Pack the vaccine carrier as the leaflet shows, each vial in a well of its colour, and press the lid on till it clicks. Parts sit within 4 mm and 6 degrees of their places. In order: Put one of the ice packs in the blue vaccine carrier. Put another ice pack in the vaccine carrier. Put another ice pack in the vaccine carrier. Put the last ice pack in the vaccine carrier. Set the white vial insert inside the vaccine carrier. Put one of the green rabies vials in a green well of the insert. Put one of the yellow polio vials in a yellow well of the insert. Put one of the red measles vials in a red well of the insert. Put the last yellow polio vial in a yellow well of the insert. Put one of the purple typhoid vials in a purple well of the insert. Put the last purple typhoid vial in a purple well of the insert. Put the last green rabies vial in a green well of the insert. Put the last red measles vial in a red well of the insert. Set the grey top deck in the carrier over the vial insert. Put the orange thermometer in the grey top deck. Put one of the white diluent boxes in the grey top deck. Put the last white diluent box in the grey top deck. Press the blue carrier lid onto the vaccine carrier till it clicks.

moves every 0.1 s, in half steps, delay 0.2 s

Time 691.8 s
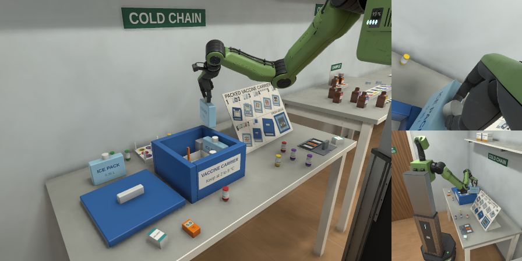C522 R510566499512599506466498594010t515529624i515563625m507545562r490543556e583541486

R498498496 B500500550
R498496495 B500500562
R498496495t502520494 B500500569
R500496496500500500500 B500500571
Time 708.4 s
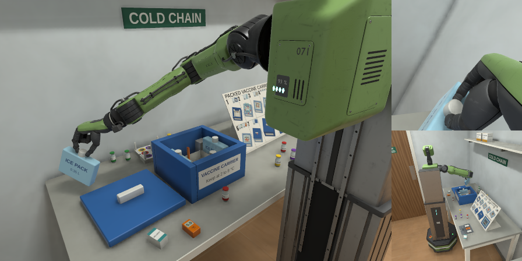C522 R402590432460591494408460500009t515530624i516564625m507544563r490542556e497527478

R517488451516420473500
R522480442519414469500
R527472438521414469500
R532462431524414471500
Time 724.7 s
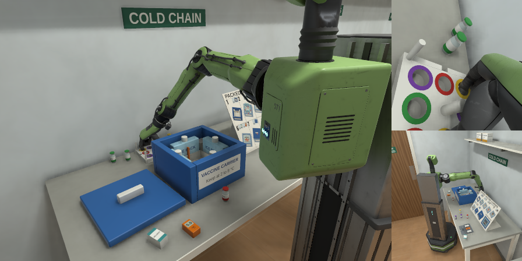C522 R441630511502598519401504488038t515507625i515576625m506544572r490540563e510527491

Rm500500497
Rm500500497r500500497
Rm500500497r500501497
R500498500497496499500
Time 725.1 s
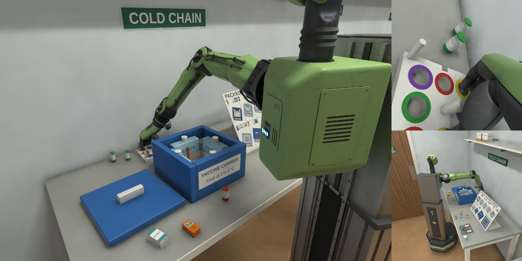C522 R441630511502598520401504488037t515507625i515576625m506544568r490540560e510527491

R500492500495490498500m500500497r500501498
R498488501495488498500
R498486501495488498500
Rt500520498m500501498r500501499
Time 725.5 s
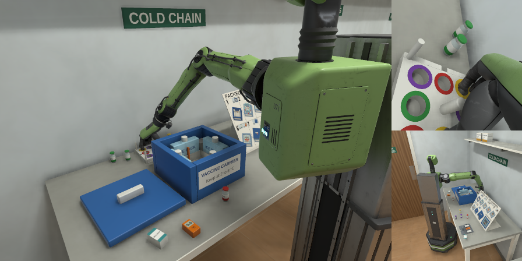C522 R441629511501599517402504483037t516508625i516576625m506544564r490542557e511528492

R500494500
hold
hold
hold
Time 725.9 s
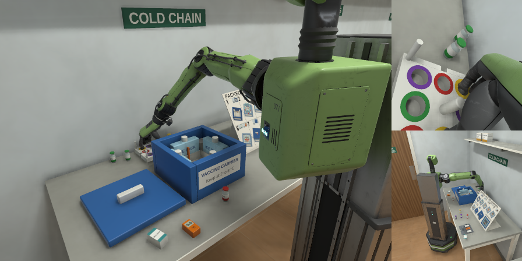C522 R441628511501599515402504479037t516508625i516576625m506545562r490543556e512527492

R499494498
R499488498e503490501
R502478499e503480501
R502470499e503472501
R502460499e503462501
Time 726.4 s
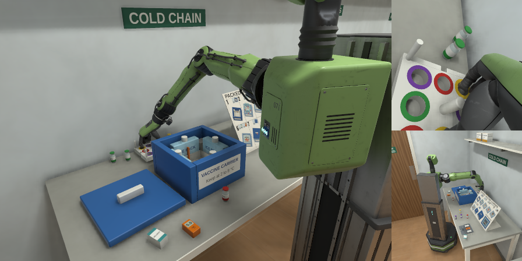C522 R441626511501599515402504479037t516508625i516576625m506545562r490543556e512525492

R501452497e503456501
R499444498e503454501
R502440499500500500500e503454501
R502442499e503454501
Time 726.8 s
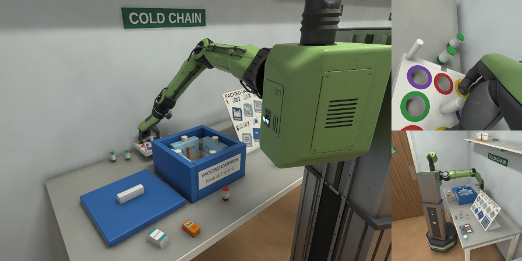C522 R441618511501599515402504479037t516508625i516576625m506545562r490543556e512516492

R504446498e500454500
R504448498e500454500
R505446498e500454500
R505448498e500454500
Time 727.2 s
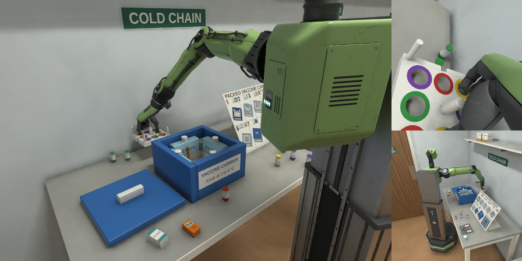C522 R441606511500599514402503479037t516508625i516576625m506545562r490543556e512506492

R503448497e500454500
R505448496e500454500
R503448497e500454500
R504448498e500454500
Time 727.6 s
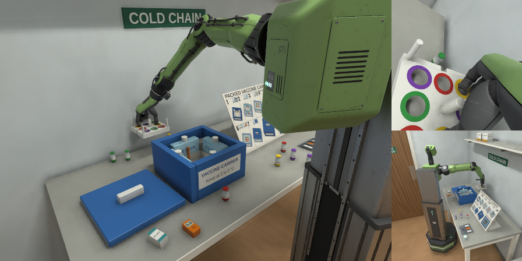C522 R441598511500599514402503479037t516508625i516576625m506545562r490543556e512499492

R504448498e500454500
R505450498e500454500
R505448498e500454500
R504446498e500454500
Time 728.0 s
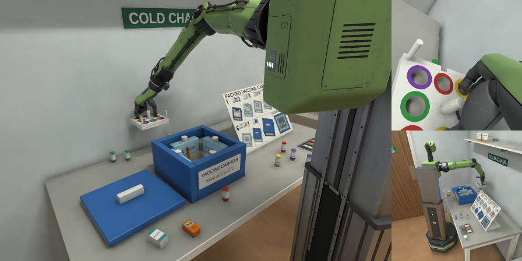C522 R441587511500599514402503479037t516508625i516576625m506545562r490543556e512486492

R503446497e500454500
R503448497e500454500
R503448497e500454500
R504448498e500454500
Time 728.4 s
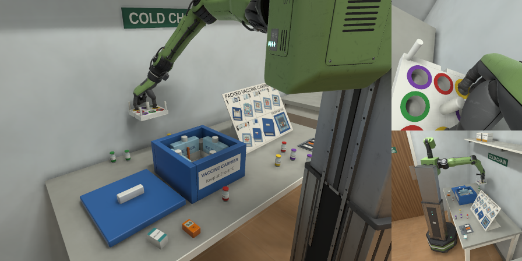C522 R441577511500599514402503479037t516508625i516576625m506545562r490543556e512476492

R504448498e500454500
R505452498e500454500
R505460498e500454500
R503470497e500466500
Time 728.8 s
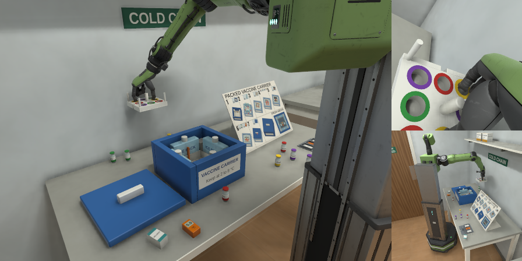C522 R441568511500599514402503479037t516508625i516576625m506545562r490543556e512469492

R501482497e499480498
hold
R498498501
hold
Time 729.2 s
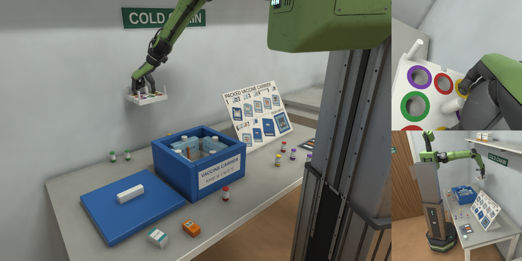C522 R441561511501599515402504479037t516508625i516576625m506545562r490543556e512461492

hold
hold
R514506496495504504500
R528522490493508508500
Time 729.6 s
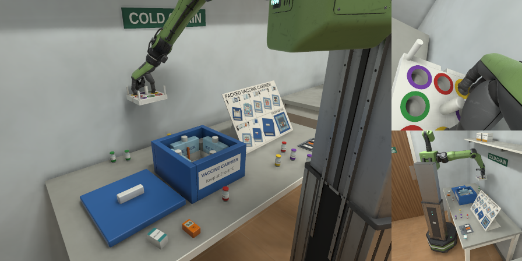C522 R441562511501599515402504479037t516508625i516576625m506545562r490543556e512461492

R549546478495508509500
R563564461499508507500
R575572447503510503500
R575568438504514500500
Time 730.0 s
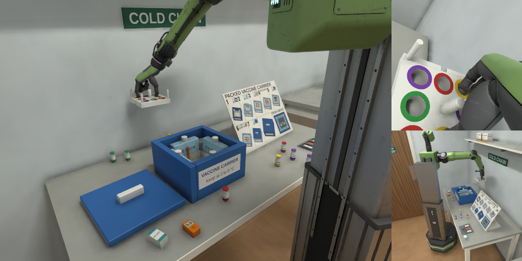C522 R448568508497599512401499484037t516508625i516576625m506545562r490543556e523468497

R578560434504522498500
R583550430501532497500
R590540427500546500500
R594530427501558502500
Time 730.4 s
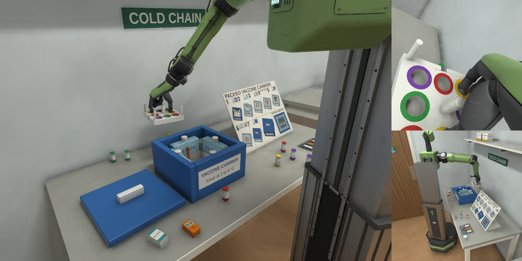C522 R464582495498599515400499497037t516508625i516576625m506545562r490543556e536479499

R583518436500560500500
R567508450500556500500
R553504461499554498500
R548502465497556499500
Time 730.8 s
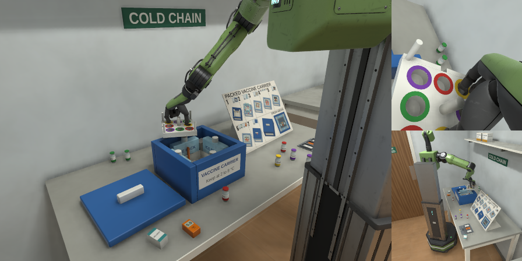C522 R482588481503599515407498536037t516508625i516576625m506545562r490543556e555497495

R550502464495568498500t501520498i501479495
R554504460494580496500
R555504458494584496500
R550504460494580496500
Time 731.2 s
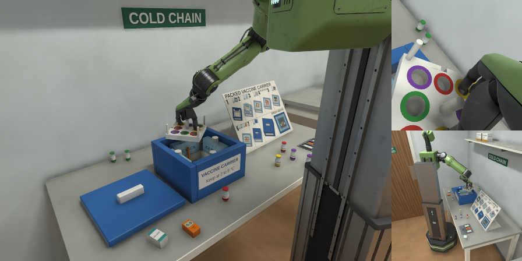C522 R492588473509599509432500573037t516508624i515576625m506545562r490543556e566515483

R535504471496560495500
R522504481498538496500
R510502493500518496500
R504502498499506498500
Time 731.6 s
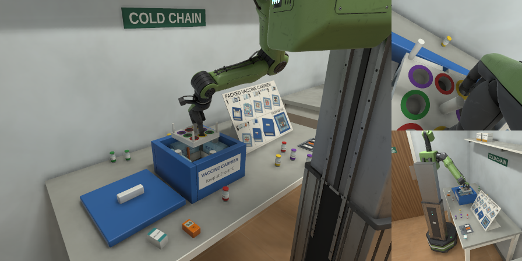C522 R501589465513599500472504596037t517508625i514576625m506545562r490543556e568526473

hold
R500500500500500500500t498520498
R500498500
R500492500501496502500
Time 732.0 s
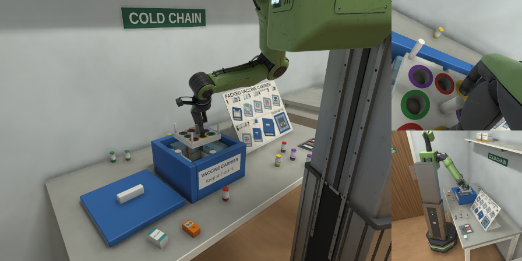C522 R502589464515599499480504598037t517508625i514576625m506545562r490543556e567529471

R500488500502494504500
R502486499502492504500
R502486499501492502500
hold
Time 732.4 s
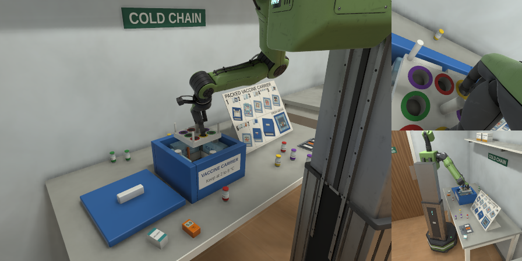C522 R502588465513599500478504597037t515508624i514576625m506545562r490543556e568527473

R501496497
hold
hold
R500500500499502503500
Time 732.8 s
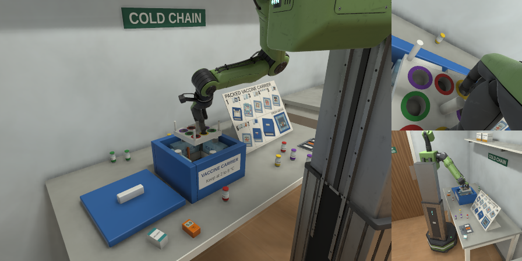C522 R502586465513599500475503597037t515508624i514576625m506545562r490543556e568526474

R500500500500504504500
hold
hold
hold
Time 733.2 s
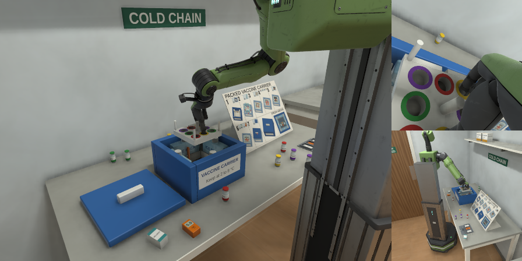C522 R503586465511599500476503597037t515508624i514576625m506545562r490543556e568525474

hold
hold
R499500498
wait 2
Rt498520498i504479495
hold
R499502498
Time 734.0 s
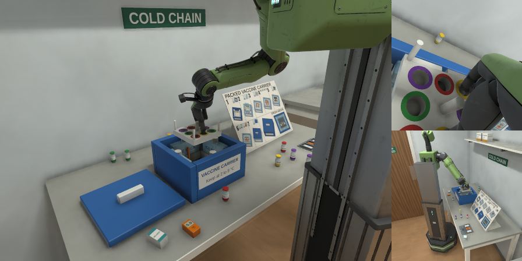C522 R502586465511599500476503597037t515508624i515576625m506545562r490543556e568525474

R499514498e500518500
R499532498e500536500
R501548497t502520498e502548499
R502556499e503550497
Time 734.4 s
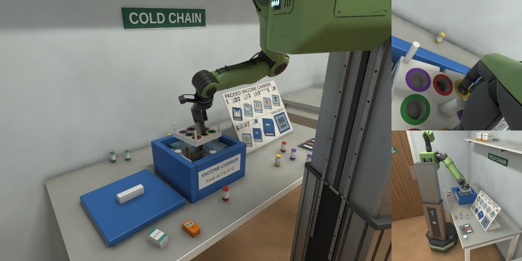C522 R502590465511599500476503597037t513508624i516575625m506545562r490543556e568529474

R502558499e503550497
R499550498e501548497
R499544498e500546500
R499536498e499544503
